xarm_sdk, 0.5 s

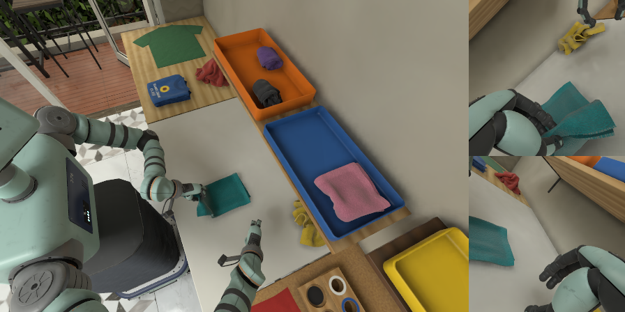R 529 -241 903, 12 24 -96, 69 68 26, 33, tips 12 16 104, 18 62 105, 3 62 105. L 400 -45 891, 10 -8 -99, -99 -8 -9, 5, tips 15 -32 103, 18 -50 105, 3 -50 105. Base. Camera 405 -358 1696, 21 46 -86, 92 -39 1
right.set_servo_cartesian([529.5, -240.7, 903.0, 165.0, -4.9, 135.9])
right.set_gripper_position(350)
right.move_thumb(12.4, 16.3, 104.4)
right.move_index(17.8, 62.0, 105.4)
right.move_middle(2.9, 62.2, 105.3)
left.set_servo_cartesian([400.2, -45.4, 891.0, -174.6, -4.9, -86.1])
left.set_gripper_position(52)
left.move_thumb(14.9, -32.2, 102.8)
left.move_index(18.2, -49.9, 104.8)
left.move_middle(3.3, -49.5, 104.5)
base.move(0.0, 0.0, 0.0)

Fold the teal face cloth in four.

right.set_servo_cartesian([529.4, -240.9, 903.0, 165.0, -5.0, 136.0])
right.set_gripper_position(349)
right.move_thumb(12.6, 16.0, 104.4)
right.move_index(17.7, 61.6, 105.4)
right.move_middle(3.0, 61.8, 105.3)
left.set_servo_cartesian([417.3, -44.0, 903.9, -178.2, -5.1, -85.9])
left.set_gripper_position(0)
left.move_thumb(14.9, -48.9, 95.7)
left.move_index(17.2, -37.6, 99.9)
left.move_middle(3.9, -44.1, 102.4)
